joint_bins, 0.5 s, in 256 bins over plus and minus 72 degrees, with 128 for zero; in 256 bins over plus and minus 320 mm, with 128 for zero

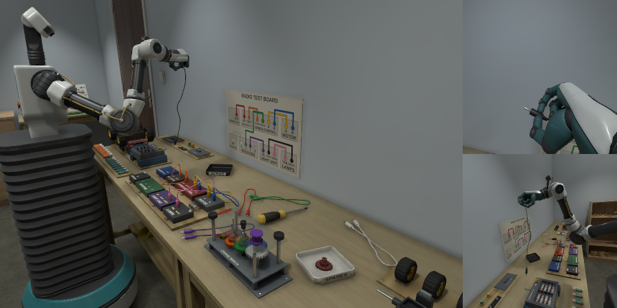R joints 52 37 116 53 -84 41, 566 -277 476, 46 52 -72, 88 -14 46, 0, tips 21 36 106, 21 57 108, 6 45 63, -10 43 56, -22 42 51. Torso joints 341. Base. Camera -95 -1645 533, 53 79 -31, 82 -57 -3

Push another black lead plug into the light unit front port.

149 113 98 103 118 53 1 128 132 124 129 124 124 128 128 128 128 128 128 128 128 128 128 128 128 128
